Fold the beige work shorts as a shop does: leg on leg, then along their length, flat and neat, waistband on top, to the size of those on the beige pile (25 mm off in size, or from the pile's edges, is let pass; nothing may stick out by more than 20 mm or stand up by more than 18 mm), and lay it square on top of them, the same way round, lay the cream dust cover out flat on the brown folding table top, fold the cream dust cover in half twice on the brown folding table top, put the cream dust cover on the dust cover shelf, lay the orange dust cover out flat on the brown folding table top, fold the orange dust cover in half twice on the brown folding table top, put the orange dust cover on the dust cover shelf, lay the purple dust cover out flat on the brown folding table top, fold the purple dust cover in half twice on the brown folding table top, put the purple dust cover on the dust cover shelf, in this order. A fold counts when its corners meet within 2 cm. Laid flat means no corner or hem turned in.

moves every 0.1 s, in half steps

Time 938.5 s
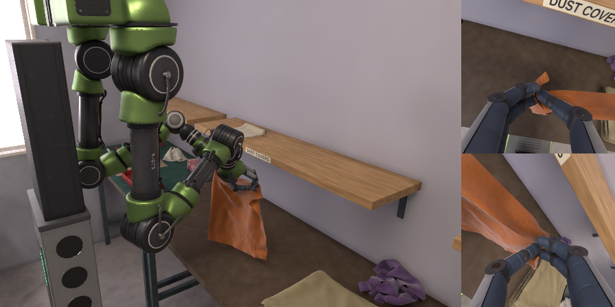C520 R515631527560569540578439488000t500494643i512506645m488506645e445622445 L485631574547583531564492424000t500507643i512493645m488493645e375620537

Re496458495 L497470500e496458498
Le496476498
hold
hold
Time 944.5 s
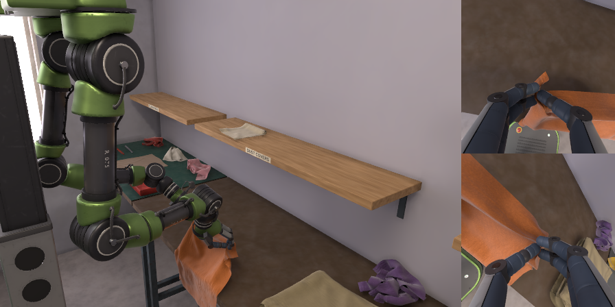C520 R495681514553577535584446492000t500494643i512506645m488506645e423616429 L464681560545584530565492424000t500507643i512493645m488493645e351614522

R553546536504500495500 L553548536504500492500
R553546536 L553546536504500492500
R553546536502500496500 L555546534
R554542537502500496500 L556540536505500494500
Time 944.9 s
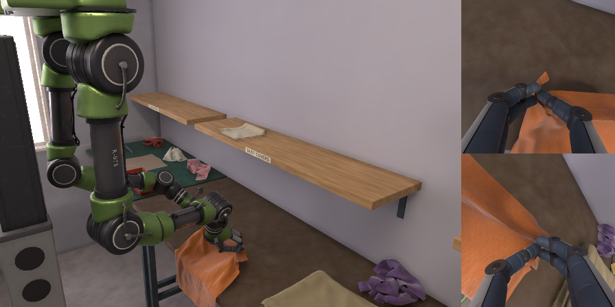C520 R504688520555575536582444491000t500494643i512506645m488506645e430617437 L473688566548582531564491424000t500507643i512493645m488493645e361616527

R556536536504500495500 L556536536505500494500
R557532538 L555532539506500491500
R559530537504500495500 L555530539506500491500
R559530537 L555530539506500491500
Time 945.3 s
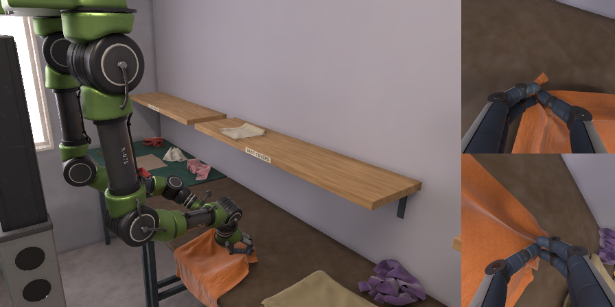C520 R513694526557573538581442490000t500494643i512506645m488506645e437617445 L482694572552579534564491424000t500507643i512493645m488493645e371617531

R559530537502500496500 L555530539507500493500
R557530538502500496500 L556530536505500494500
R553528536502500496500 L553528536504500492500
R539518526 L540520525
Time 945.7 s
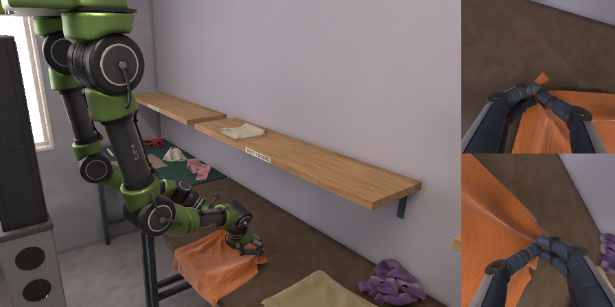C520 R522699532558571538580440490000t500494643i512506645m488506645e446615453 L492699578555576536563490423000t500507643i512493645m488493645e382616537

L521510515502500496500
hold
R500498500
hold
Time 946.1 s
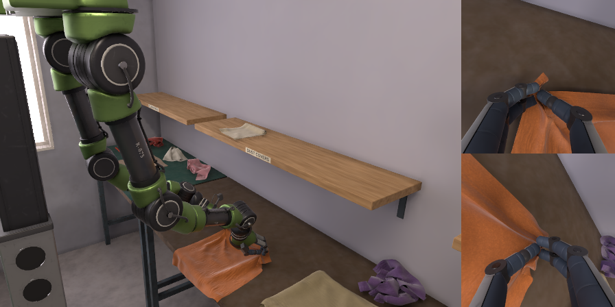C520 R525700534559571539579440489000t500494643i512506645m488506645e449614456 L494700580556574536563490423000t500507643i512493645m488493645e386615539

hold
hold
hold
R500500500 L502498499
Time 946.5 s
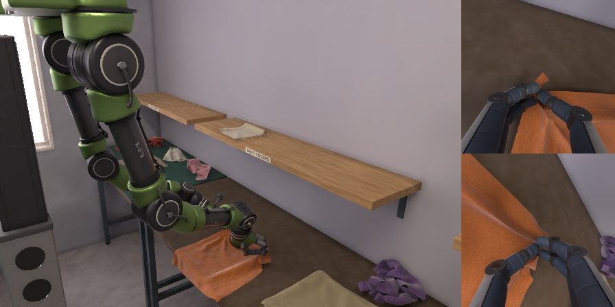C520 R525701534559571539579440489000t500494643i512506645m488506645e450614456 L494700580556574536563490423000t500507643i512493645m488493645e386615539

L500498500
hold
hold
hold
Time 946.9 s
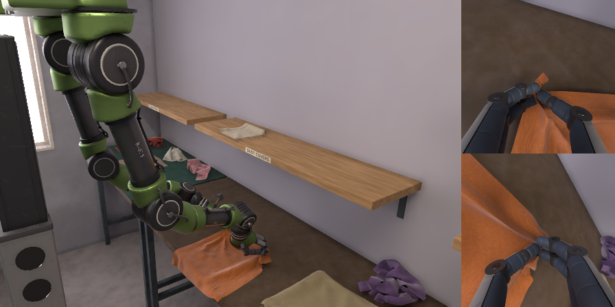C520 R525701534559571539579440489000t500494643i512506645m488506645e450614456 L494700580556574536563490423000t500507643i512493645m488493645e386615539

hold
B504500500
B514500500
B527500500
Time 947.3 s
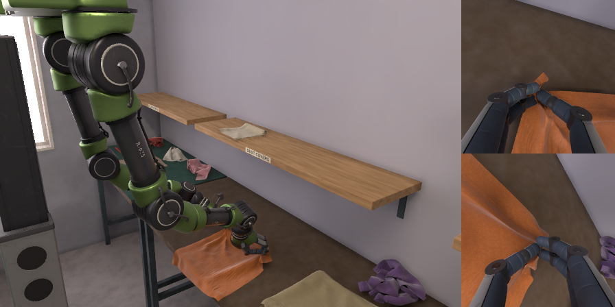C520 R527700535559571539579440489000t500494643i512506645m488506645e452614457 L496700581556574537563490423000t500507643i512493645m488493645e389615541

R507504503500500500500 B535500500
B536500500
B529500500
B515500500
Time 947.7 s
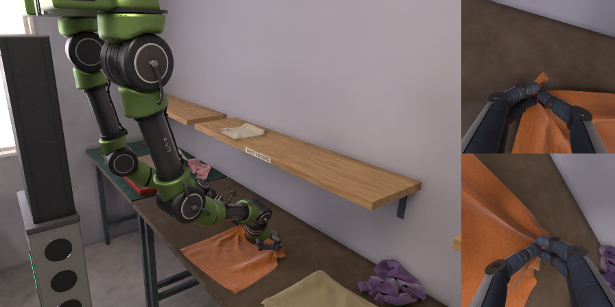C520 R540702544559571538580440490000t500494643i512506645m488506645e464614465 L510701590555575536563490423000t500507643i512493645m488493645e401615549

hold
L485488489
hold
hold
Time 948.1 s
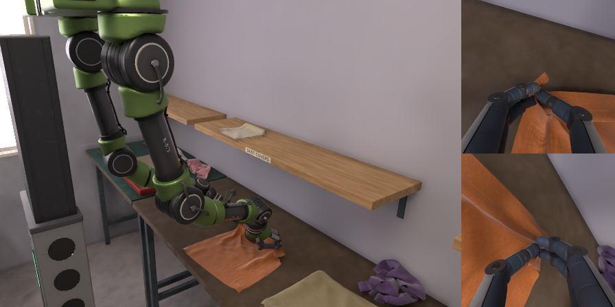C520 R538700542559570539579440489000t500494643i512506645m488506645e463614465 L508699589556574537563490423000t500507643i512493645m488493645e400615548

hold
hold
R501500502
hold
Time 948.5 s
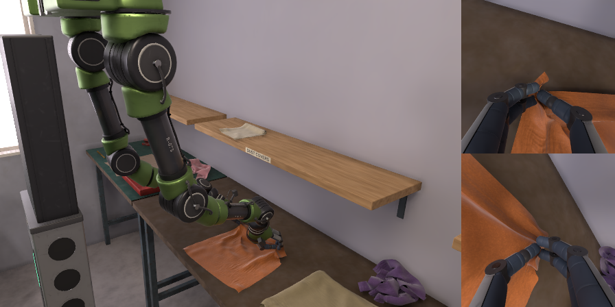C520 R541701544559571539579440489000t500494643i512506645m488506645e464614466 L510701590556575536563490423000t500507643i512493645m488493645e401615549

hold
hold
hold
hold
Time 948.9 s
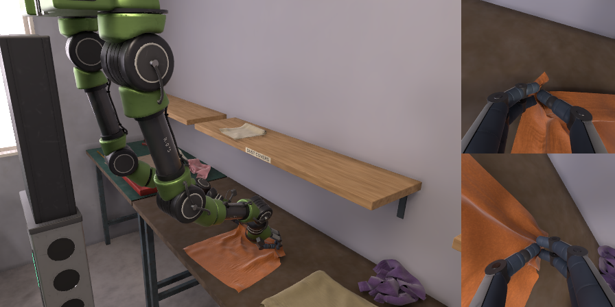C520 R540700543559571539579440489000t500494643i512506645m488506645e464614466 L509700589556574536563490423000t500507643i512493645m488493645e401615549

hold
R499506498e501508502 L499506498e500508500
R496518498e500520500 L496518498e500520500
R496530498e501532502 L496530498e500534500
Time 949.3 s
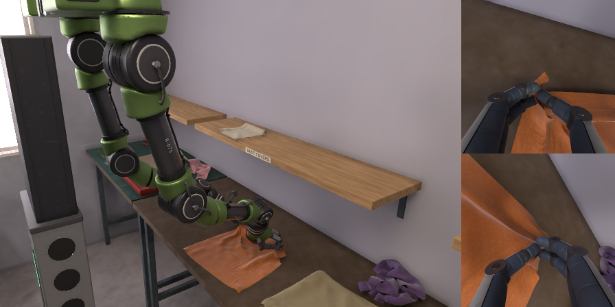C520 R540702543559571539579440489000t500494643i512506645m488506645e464615466 L509702590556575536563490423000t500507643i512493645m488493645e401616549

R497534500e501536502 L499534498e501536502
R499524498
L500512500
hold
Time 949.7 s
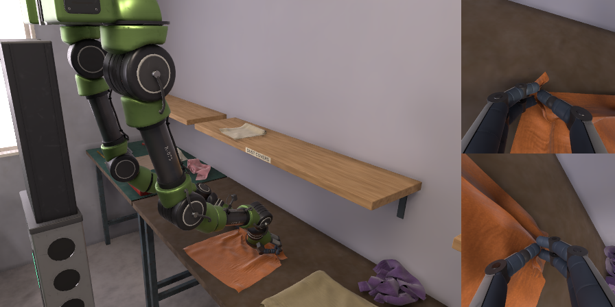C520 R540706543559571539579440489000t500494643i512506645m488506645e464619465 L509706590556574536563490423000t500507643i512493645m488493645e401621549

hold
hold
R500498500498502511500 L499498498499500506500
R502498499496506522500 L500498500497500510500
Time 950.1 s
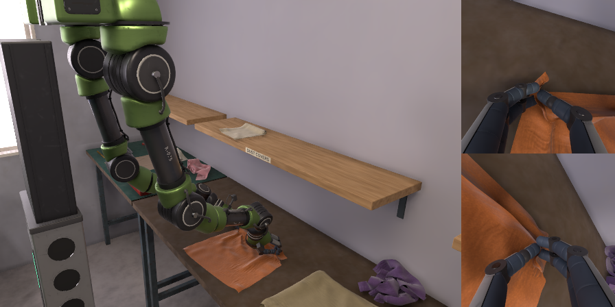C520 R540706543558571539580441489000t500494643i512506645m488506645e464619466 L509706590556575536563490423000t500507643i512493645m488493645e401621549

R503498500496508532500 L503498500496500515500
R504498499495510538500 L504498502495500516500
R504500499494510539500 L504498502494500519500
R504498499494508539500i500492496 L501498502494500519500
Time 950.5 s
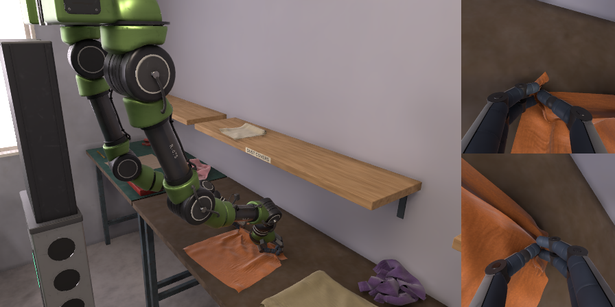C520 R540706543546582534589456486000t500495643i512506645m488506645e471617470 L509706590549580534564494423000t500507643i512493645m488493645e403620550

R502498499494508539500 L501498502494500519500
R502498499495508541500 L501498502494500519500
R503498498494510539500 L503498500494502519500
R503498498495510538500 L503498500496502518500
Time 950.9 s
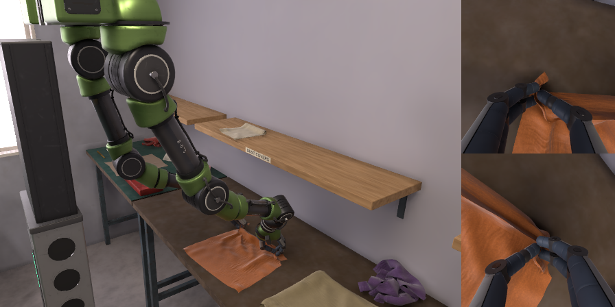C520 R540707543529591530595475483000t500495643i512506645m488506645e480612476 L509706590541586531564498423000t500507643i512493645m488493645e406620551

R502498499496506528500 L501498502497500512500
hold
hold
hold
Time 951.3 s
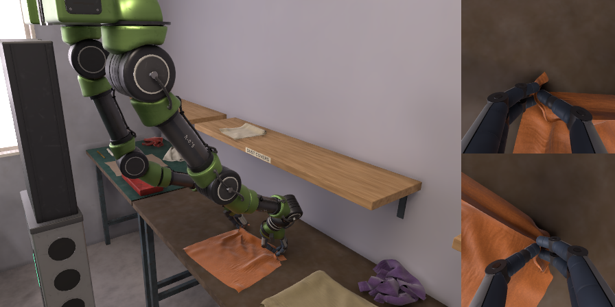C520 R541707543519594528597486481000t500495643i512506645m488506645e487607479 L510706590536588530564500423000t500507643i512493645m488493645e408619552

hold
hold
hold
R499500498
R500500497503502498500t500506497i500494497m500494497 L500498500499502498500t500493496i500505497m500506497
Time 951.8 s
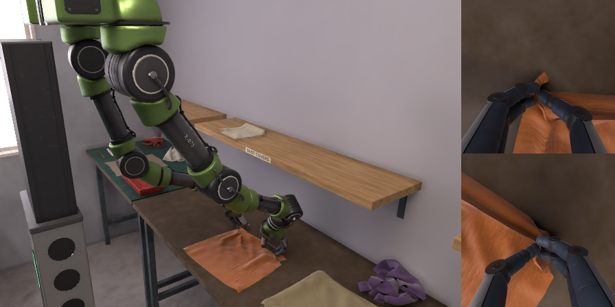C520 R541706543518594528597487481000t500495643i512506645m488506645e488607480 L510706590536588530564500423000t500507643i512493645m488493645e408619552

R499500496509502499500t500495501i500504500m500504500 L500498503498504497500t500504500i500496500m500496500
R500500493512504499500t500483502i500516501m500515501 L498496504495506496500t500516502i500485501m500485501
R501500492514504499500t500479503i500520502m500519502 L498496504495508496500t500520503i500481502m500481502
R505498494516504498500t500483502m500516501 L499496506494508495500
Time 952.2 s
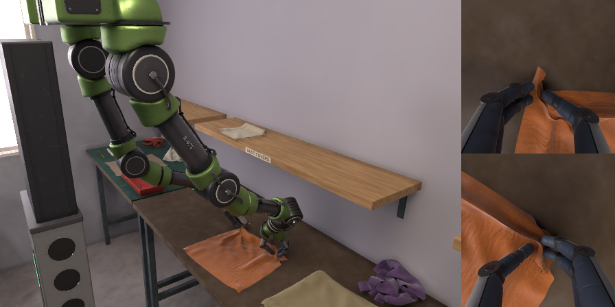C520 R541707542519593532597487479020t500481645i512518646m488518646e486609477 L510706591538588527562497422020t500519645i512482646m488482646e409619553

R505500494516504498500 L497496507494508495500
R503500493516504498500t500497500i500503500m500503500 L497496507494508495500
R503500493516506498500 L496498505494508495500
R506500491514504499500 L496498508
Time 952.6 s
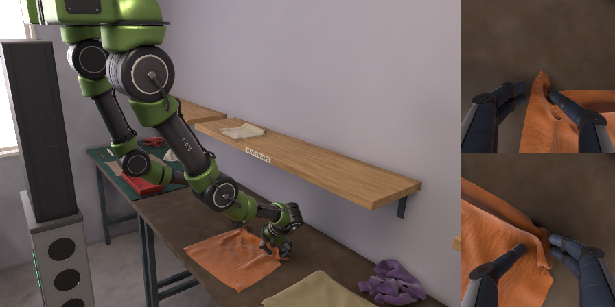C520 R542707542520590539596489475036t500473645i512526647m488526647e485610474 L510706592542588523558493419035t500527646i512474647m488475647e409618555

R511500492 L494498512496504498500
R516498491 L493498517
R520498490 L492498520
R522498489 L492498520
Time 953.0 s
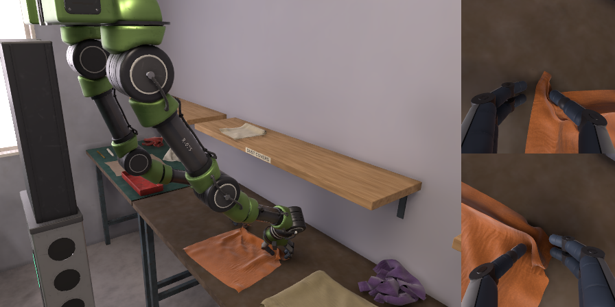C520 R544707541521588543596490474036t500473645i512526647m488526647e487609474 L509706594543588520557491418036t500527646i512474647m488474647e410618556

R523496491 L492498520
R519488489502504499500 L490486517
R512468486502510496500 L488468511
R503452483502516496500 L485450506
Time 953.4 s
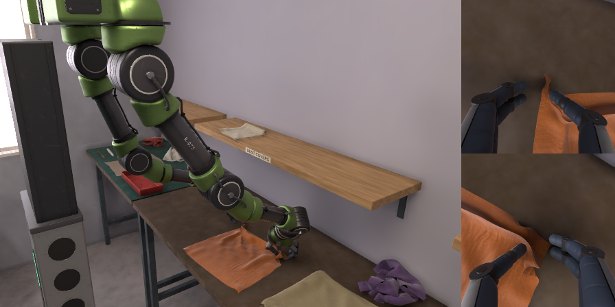C520 R548706539522588543596490472036t500473645i512526647m488526647e488609473 L508704597543588520557491418036t500527646i512474647m488474647e409618557

R494440482501518494500 L482440503
R491436481503520493500 L481436501
R491434481504520495500 L482436503
R494444485504518495500 L485446503
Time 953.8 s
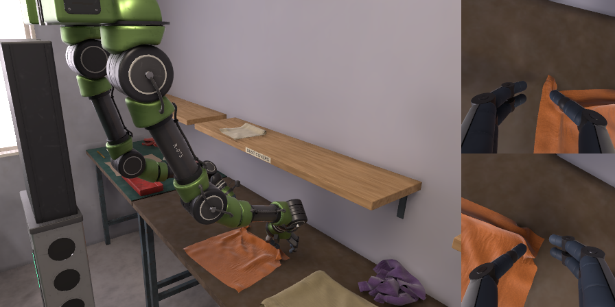C520 R547696536529587541592487463036t500473645i512526647m488526647e477616466 L505695598543588520557491418036t500527646i512474647m488474647e404620554

L491464504
R496482495
hold
hold
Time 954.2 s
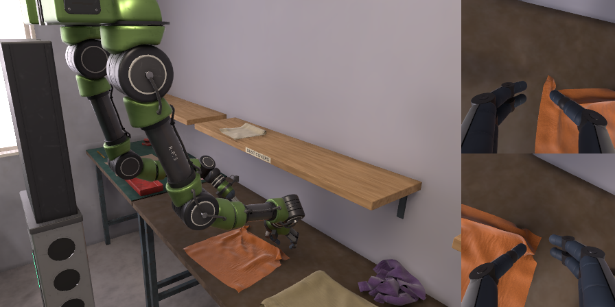C520 R547692535532586540590486458036t500473645i512526647m488526647e473617464 L504691598543588520557491418036t500527646i512474647m488474647e402620553

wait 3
R498498497
R498498497
L498498497
R496498498
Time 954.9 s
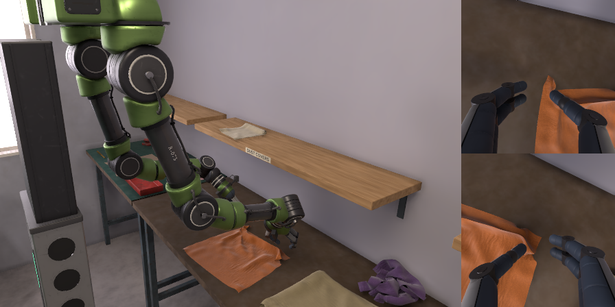C520 R547692535532586540590486458036t500473645i512526647m488526647e472618464 L504691598543588520557491418036t500527646i512474647m488474647e402620553

hold
hold
hold
hold
B504503500
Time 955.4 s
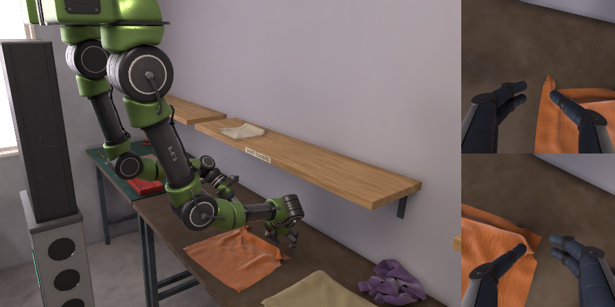C520 R546692535532586540590486458036t500473645i512526647m488526647e472618463 L504690598543588520557491418036t500527646i512474647m488474647e402620552

B513509500
L500500503 B524516500
B528520500
B523516500
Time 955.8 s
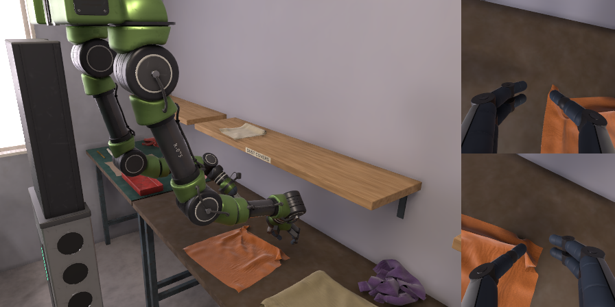C520 R550692544532586541590486458036t500473645i512526647m488526647e476618473 L508690607543588521557492418036t500527646i512474647m488474647e406620562

B511508500
hold
hold
hold
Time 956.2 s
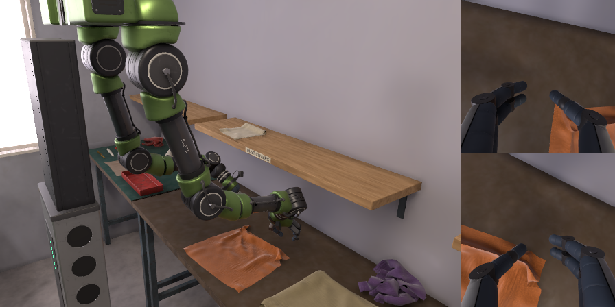C520 R551692548532586540590486458036t500473645i512526647m488526647e476618476 L509690611543588520557491418036t500527646i512474647m488474647e406621565

hold
L505506511500500500500
hold
hold
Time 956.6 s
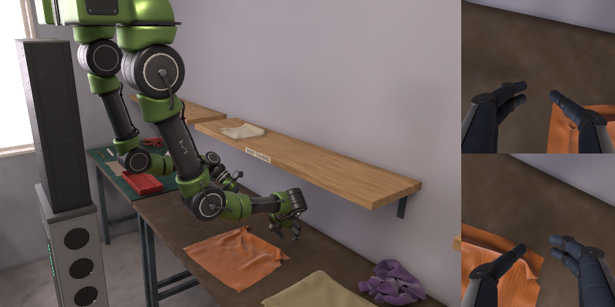C520 R552692548532586540590486458036t500473645i512526647m488526647e478617476 L510691611543588520557491418036t500527646i512474647m488474647e407620565

L495496496
hold
hold
hold
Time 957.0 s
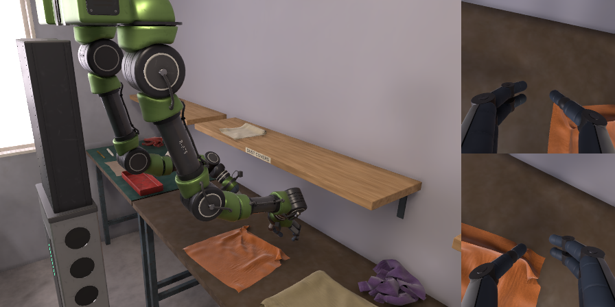C520 R551692547532586540590486458036t500473645i512526647m488526647e477618476 L509690610543588521557492418036t500527646i512474647m488474647e407620565

hold
hold
R497504500 L497504500
R496516498e501518502 L496516498e501518502
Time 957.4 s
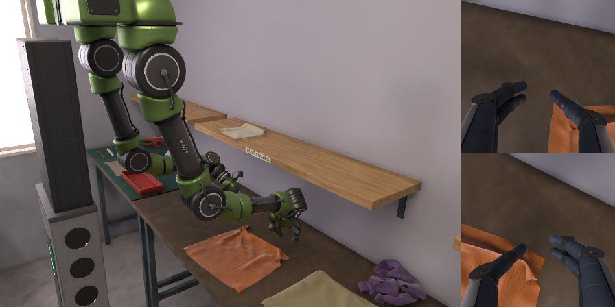C520 R552692548532586540590486458036t500473645i512526647m488526647e477618476 L509691611543588521557492418036t500527646i512474647m488474647e407620565

R496532498e501534502 L496530498e501534502
R498540497e501544502 L499540498e501544502
R499534498e503538500 L500532500e503538500
L500520500
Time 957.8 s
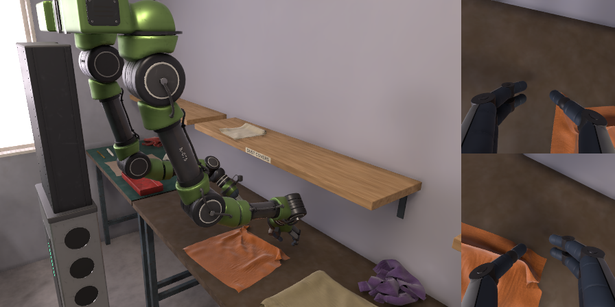C520 R551697547532586540590486458036t500473645i512526647m488526647e477623476 L509696610543588521557492418036t500527646i512474647m488474647e407626565

hold
hold
hold
hold
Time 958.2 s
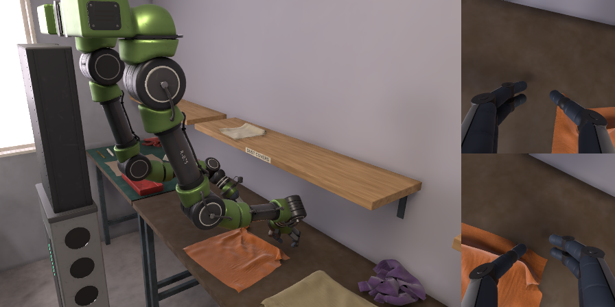C520 R551698547532586540590486458036t500473645i512526647m488526647e477624476 L509697611543588521557492418036t500527646i512474647m488474647e407627565

hold
R500498500
R497498500502504503500t500498500i500502500m500502500 L503498493497500500500t500502500i500498500m500498500
R494498499504512512500 L508500480494500499500
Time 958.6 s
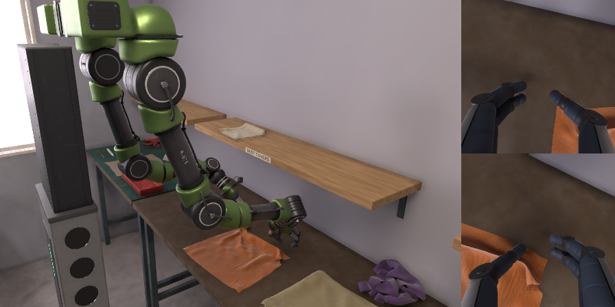C520 R551698547532586540589487457038t500472645i512527647m488527647e477624476 L509697610543588520557491418037t500528646i512473647m488474647e407627565

R492498496507520520500 L511500465489500498500
R492500496510526525500 L514502455486500498500
R491500494512528526500 L516502451483498497500
R489500495512528526500 L516502451483498497500
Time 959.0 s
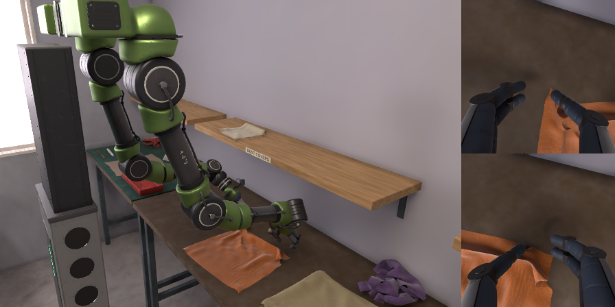C520 R550699547526588541584501445040t500471645i512528647m488528647e477624475 L512698603544589514557484419039t500529646i512472647m488473647e407627564

R489500495510528527500 L519502452483498497500
R489500495510528527500 L518502453484500499500
R489500495510528527500 L516502451484500499500
R489500495512528526500 L516502451486500498500
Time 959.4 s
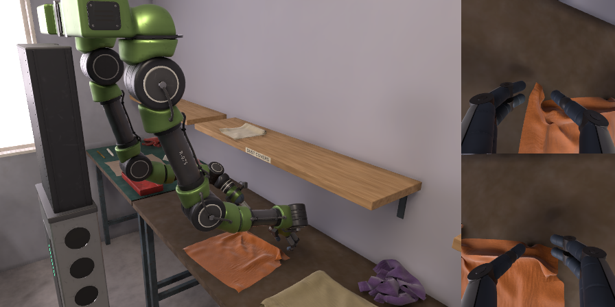C520 R548699547519589542573516433040t500471645i512528647m488528647e477625474 L515698596544590506557477421039t500529646i512472647m488472647e408627564

R491504494509524523500 L513506456486498498500
R492512496506516515500 L509514469
R495520496 L504520482
R495524496 L500524493
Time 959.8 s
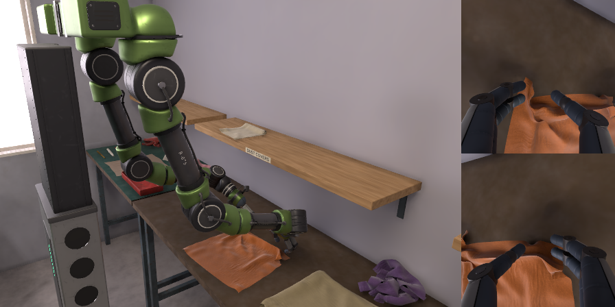C520 R547701546515589544565524428040t500471645i512528647m488528647e477625474 L516701591545589502558473423039t500529646i512472647m488472647e409627564

R495526496 L499526496
R495526496 L498528497
R496524498 L498524497
R504516502 L497514502
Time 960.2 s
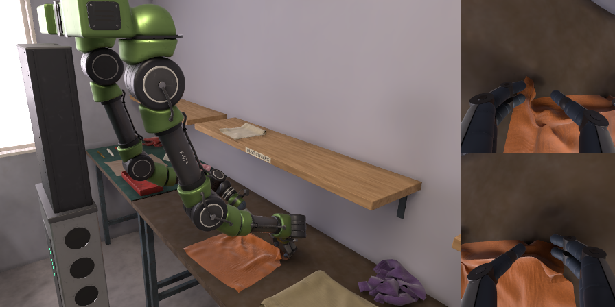C520 R547705546515589544565524428040t500471645i512528647m488528647e479624474 L516705591545589502558473423039t500529646i512472647m488472647e411626564

R511506505 L493506507
R516502508 L492502513
R518500511 L492500513m500499500
R518500511m500503501 L493500515m500498500
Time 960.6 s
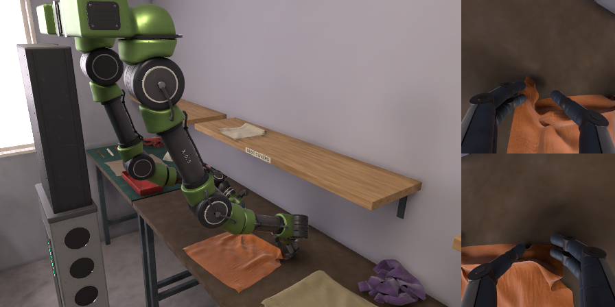C520 R549706547515589544565524428039t500471645i512528647m488526646e482623476 L516705592545589502558473423039t500529646i512472647m488474646e411626565

R518500511 L492500513
R520500510m500504501 L492500513m500497500
R520500510 L492500513
R520500510m500505501 L492500513
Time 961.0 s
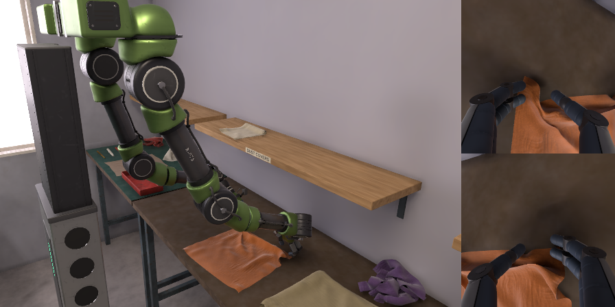C520 R553706549515589543565524428039t500471645i512528647m488526646e486621478 L515705594545589502558473423039t500529646i512472647m488473646e411626566

R518500511 L492500513m500497501
R518500511m500506501 L491500514
R518500511 L491500514m500496501
R518500511 L491498514
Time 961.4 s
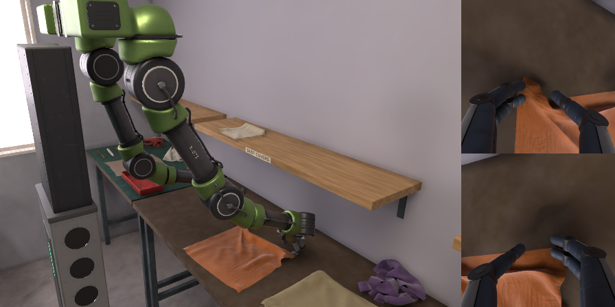C520 R556706550515589543565524428040t500471645i512528647m488527646e490619480 L513705597545589502558473423039t500529646i512472647m488473646e411626566

R516490508m500506502 L492490513
R510470503 L493468510
R505450496 L495450506
R501434492m500499500 L495436504m500501500
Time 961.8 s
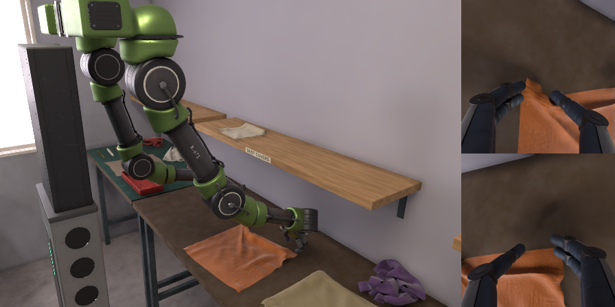C520 R558701551515589543565524428042t500471645i512528647m488532648e491619480 L513701598545589502558473423041t500529646i512472647m488470647e409626566

R499438491m500497499 L494440502m500502500
R498458494m500496499 L493458500
R498478497
L500492500
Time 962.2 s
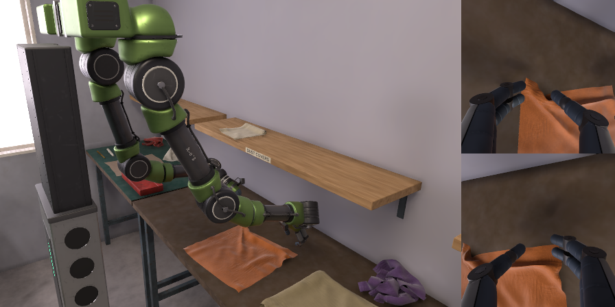C520 R558695550515589544565524428040t500471645i512528647m488528647e487621478 L512695599545589502558473423040t500529646i512472647m488471647e407627564

R500496500
hold
hold
R489500505 L518502470
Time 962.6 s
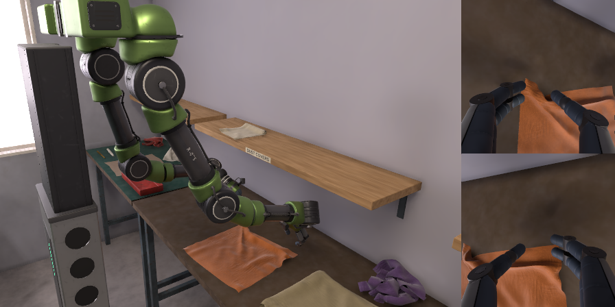C520 R558695550515589544565524428040t500471645i512528647m488528647e487621478 L512695599545589502558473423040t500529646i512472647m488471647e407627564

R481504511 L538506443
R473508517 L554508421
R471510518 L561508414
R469510518 L564506411
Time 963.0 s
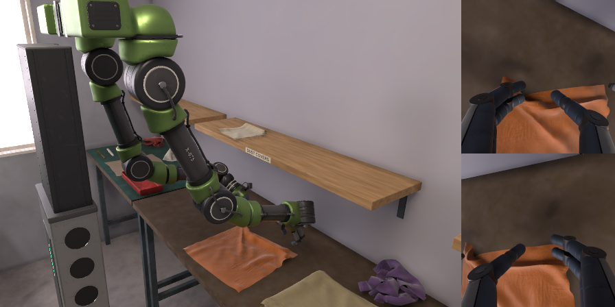C520 R554696553515589544565524428040t500471645i512528647m488528647e485621478 L521696587544590502558473423040t500529646i512472647m488471647e410627563

R470510517 L559508415
R477516512 L545514436
R485524506 L523524461
R490530500 L508530480
